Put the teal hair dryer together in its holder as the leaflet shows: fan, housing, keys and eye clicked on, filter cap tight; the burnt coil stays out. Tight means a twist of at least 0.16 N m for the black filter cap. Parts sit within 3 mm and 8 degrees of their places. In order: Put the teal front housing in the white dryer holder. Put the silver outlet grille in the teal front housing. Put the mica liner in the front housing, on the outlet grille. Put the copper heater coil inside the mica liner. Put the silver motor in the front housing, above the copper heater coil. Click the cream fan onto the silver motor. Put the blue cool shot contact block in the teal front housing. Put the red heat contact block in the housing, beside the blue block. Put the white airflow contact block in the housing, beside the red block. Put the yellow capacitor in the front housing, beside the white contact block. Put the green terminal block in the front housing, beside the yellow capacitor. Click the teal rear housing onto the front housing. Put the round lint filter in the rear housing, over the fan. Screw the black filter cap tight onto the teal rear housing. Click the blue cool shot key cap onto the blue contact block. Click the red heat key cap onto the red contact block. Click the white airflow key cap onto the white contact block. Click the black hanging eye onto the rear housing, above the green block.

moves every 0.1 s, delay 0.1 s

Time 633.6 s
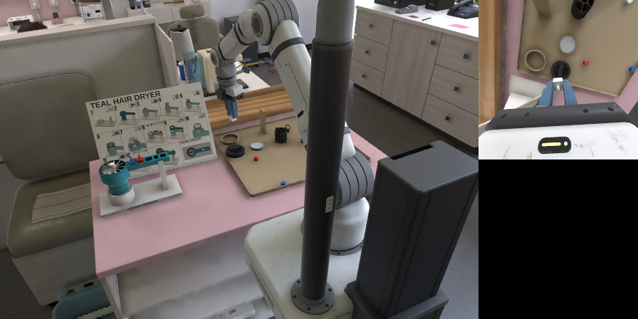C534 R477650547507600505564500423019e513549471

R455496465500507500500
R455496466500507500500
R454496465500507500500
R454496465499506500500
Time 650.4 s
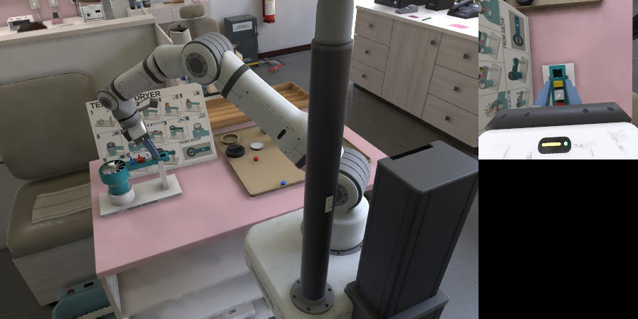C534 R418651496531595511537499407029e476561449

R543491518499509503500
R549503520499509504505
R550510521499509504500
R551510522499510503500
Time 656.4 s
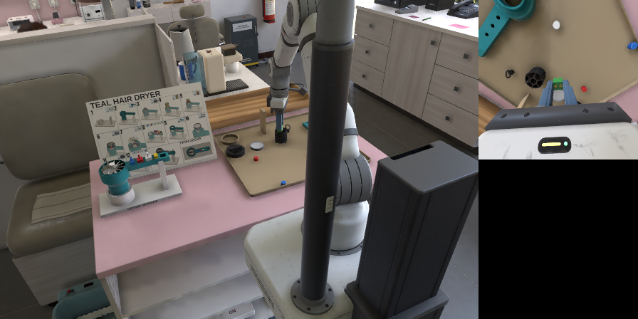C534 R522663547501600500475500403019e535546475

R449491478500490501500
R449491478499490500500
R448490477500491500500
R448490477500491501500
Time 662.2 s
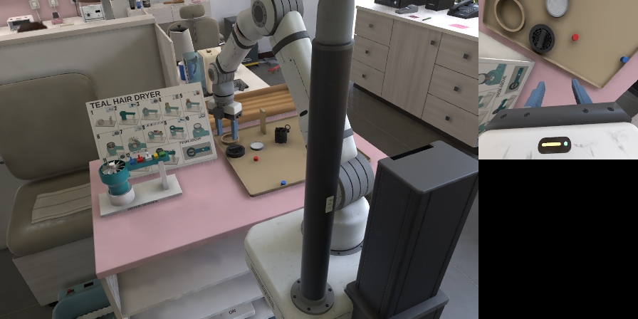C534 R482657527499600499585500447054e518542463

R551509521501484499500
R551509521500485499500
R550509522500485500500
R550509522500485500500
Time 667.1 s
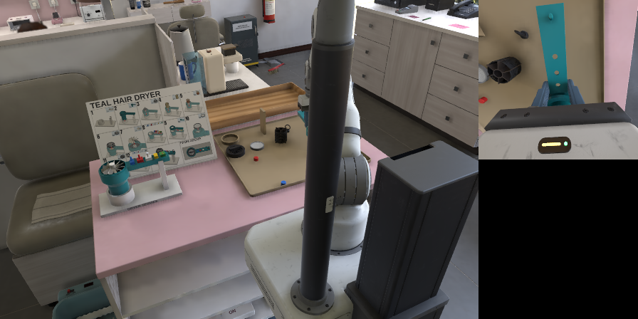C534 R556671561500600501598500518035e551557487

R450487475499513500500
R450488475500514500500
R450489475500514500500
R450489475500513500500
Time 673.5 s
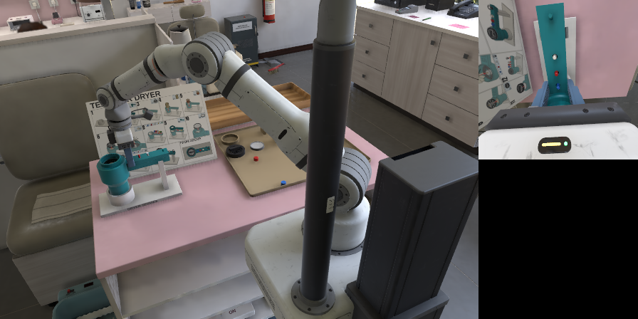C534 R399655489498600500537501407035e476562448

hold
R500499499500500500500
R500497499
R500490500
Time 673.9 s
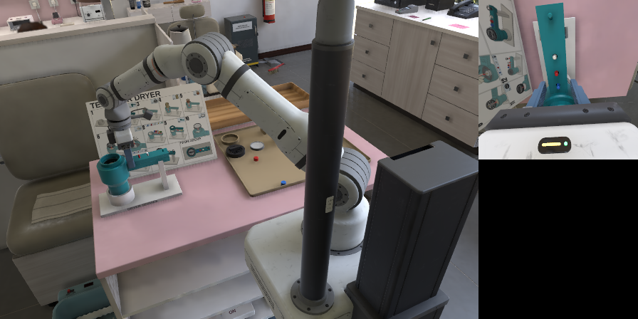C534 R399655488498600500536501407048e476562448

R502480501500499500500
R508466505500496500500
R518460510500492500500
R532470519500489500500
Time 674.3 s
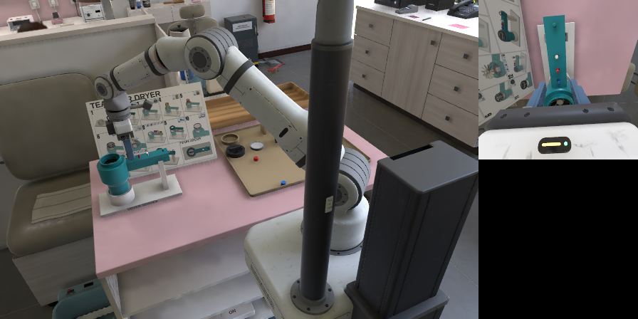C534 R401645490498600500540501408048e478559448

R544489526499487500524
R549505529499487500500
R549513529500487500500
R548516528500487499500
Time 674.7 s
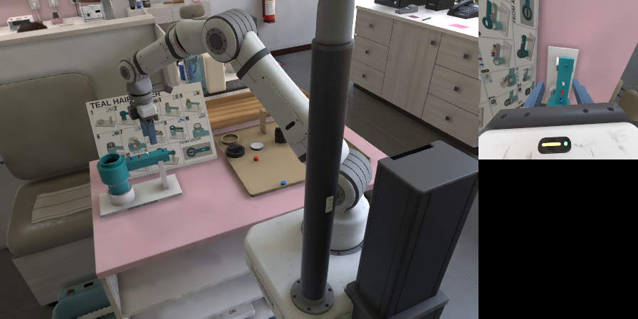C534 R420642503498600499558501418065e491550452

R548518528500486499500
R548520528500486499500
R548520528500487500500
R548520528500487500500
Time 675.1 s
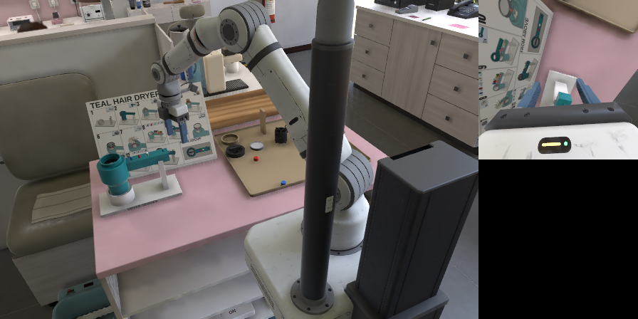C534 R437649514499600499571500429072e497548456

R548520528500487500500
R548520528501487499500
R548519528501487499500
R547519528500487500500
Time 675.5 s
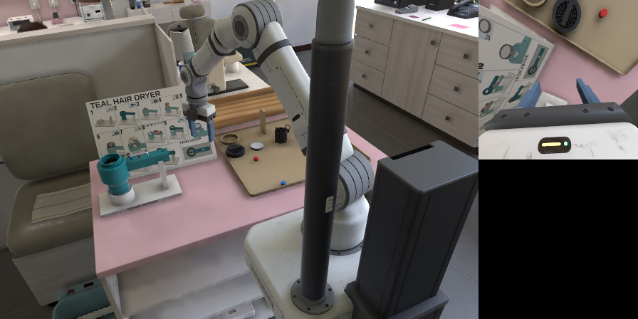C534 R457658526499600500583500444072e504549464

R547520528500487500500
R548520528500487500500
R548520528501487500500
R548519529501487500500
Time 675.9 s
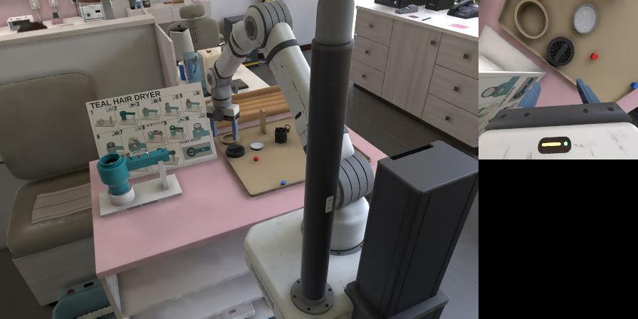C534 R476666539499600499592500460072e511552472

R547519528501487499500
R546519527500487499500
R543519525500488500500
R533517520500491500500
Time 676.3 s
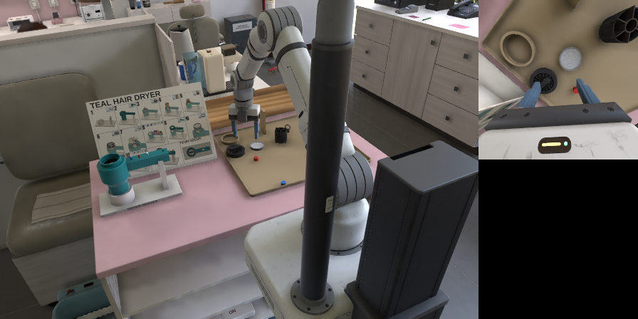C534 R495674551500600499598500478072e519557482

R523516513501495500500
R511512507
R505509503
hold
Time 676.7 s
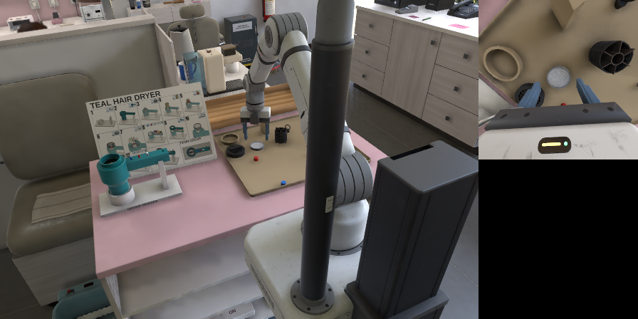C534 R503680556500600500599500485072e524562488

hold
hold
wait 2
R500505499
R500510499
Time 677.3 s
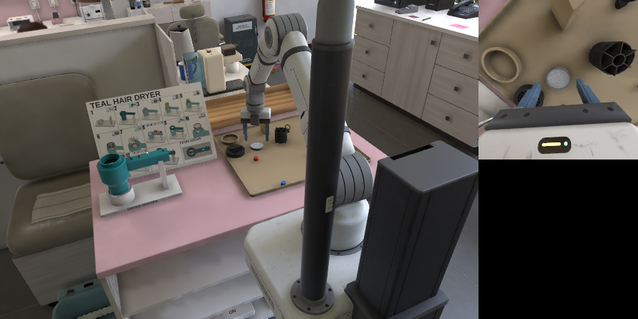C534 R503681556500600500599500485072e523562488

R500514500
R500514500
R500511500
R500507499
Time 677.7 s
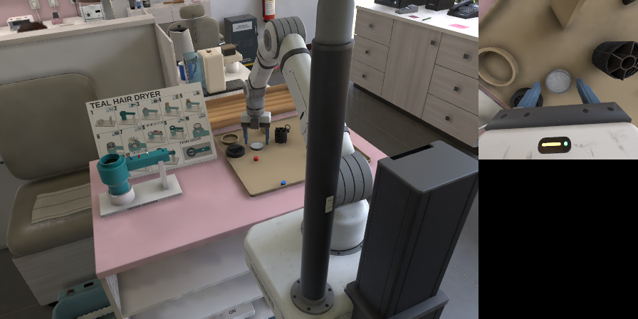C534 R503686556500600500599500485072e523566490

R500503500
hold
hold
R500499500500500500474
hold
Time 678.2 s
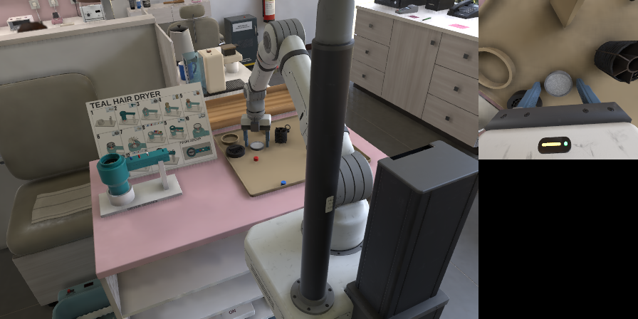C534 R503688556500600500599500485072e523566491

hold
hold
hold
hold
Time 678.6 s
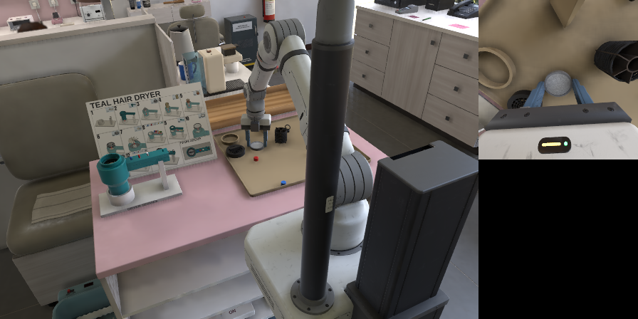C534 R503688556500600500599500485055e523566491

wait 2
R500490500500499500500
R498479499500497500500
R490465494500493500500
R481458488499490500500
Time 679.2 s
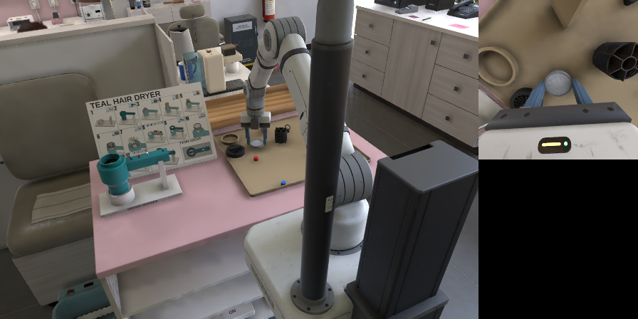C534 R503684556500600500599500486055e523564489

R470457483500487500500
R462463478500487500500
R456470475500487500500
R454475474499487500500
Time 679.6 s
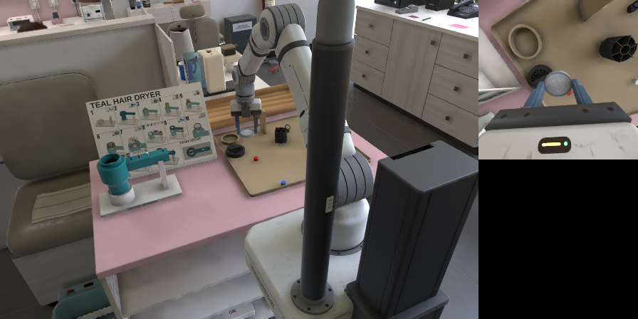C534 R489666548500600501600500505055e518552477

R453480473499487500500
R452482472499487500500
R451484472500486500500
R450484473500486501500
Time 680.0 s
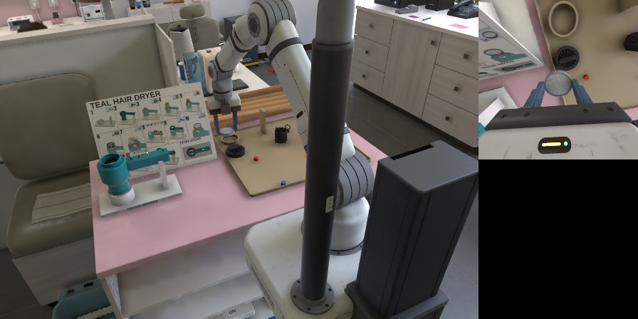C534 R470657536501600500597500524055e510549468

R451484472500487501500
R451484472500487500500
R451484472500487500500
R450484472499487500500
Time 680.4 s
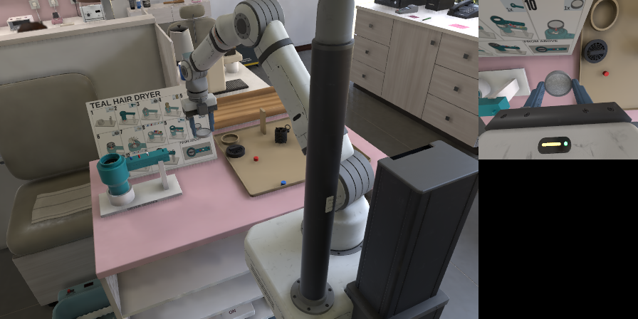C534 R453652525500600500592500540055e504547462

R451485472499487500500
R451485472500487501500
R451485472500486501500
R451484472500486500500
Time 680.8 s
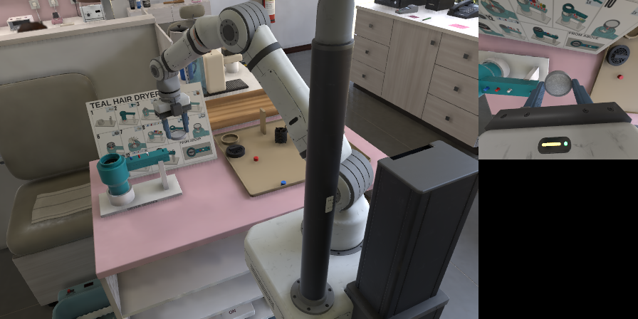C534 R430644511500600500581500558055e494549455

R451484473499487500500
R450485472499487500500
R451485472500487501500
R450486472500487501500
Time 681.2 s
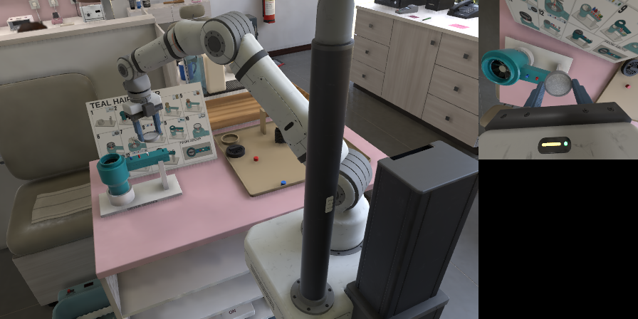C534 R410638499501600500568500573055e484555450

R450490472500487501500
R452498473500487500500
R461510478500490500500
R473519484500493500500
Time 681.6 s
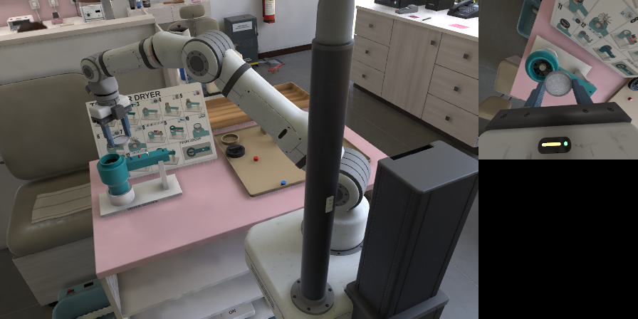C534 R391635487501600500554499584055e472565446

R486519492
R495513497500499501500
R500509500
R501508500
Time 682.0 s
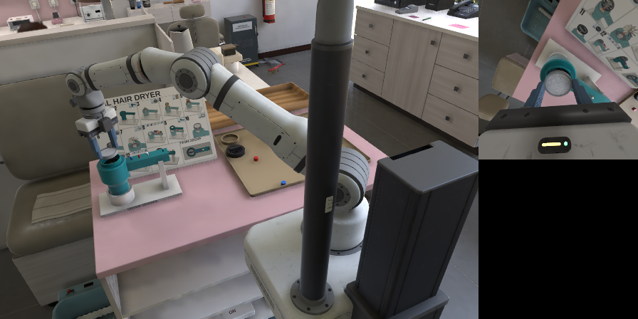C534 R385642483500600500550500587055e469569446

R500505500
hold
hold
hold
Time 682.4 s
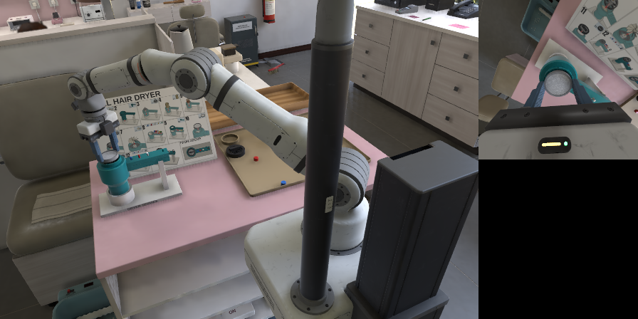C534 R386644483500600500550500587055e469569446

hold
R500503500
R500505500500500499500
R500507500
R499506500
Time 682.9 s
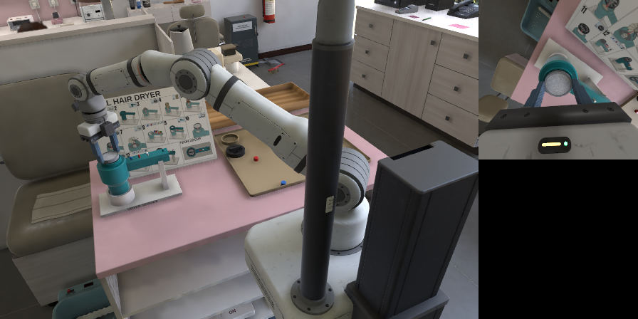C534 R386645483501600500550499586055e469570446

hold
R500501500
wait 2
R500500500500500500510
R500500500500500500509
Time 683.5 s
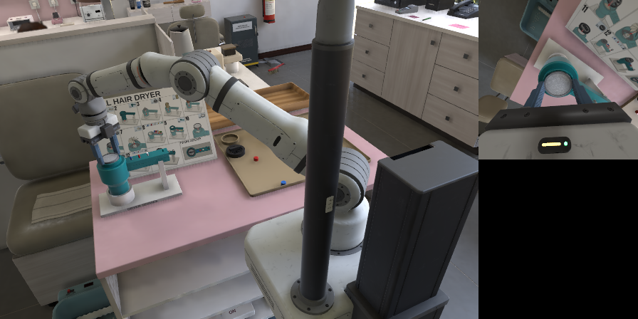C534 R385647483501600500550499587055e468570446

hold
hold
R501498500500499500500
R502490501500498500500
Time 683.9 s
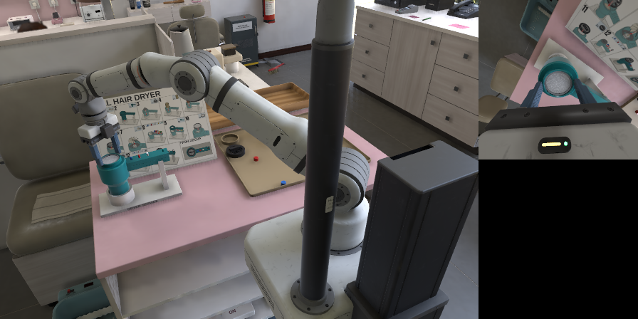C534 R385647483501600500550499587064e468570446

R507483504500496500500
R522482514500491500500
R538487523500486500500
R548495529499483500500
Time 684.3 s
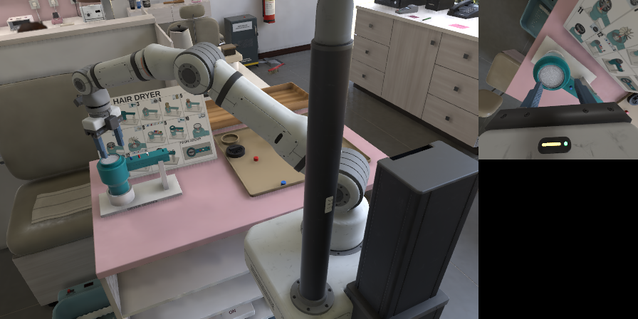C534 R391641487501600500542499591064e471566447

R550502530499483500526
R550507531500483500500
R550508531500482500500
R551507530500482500500
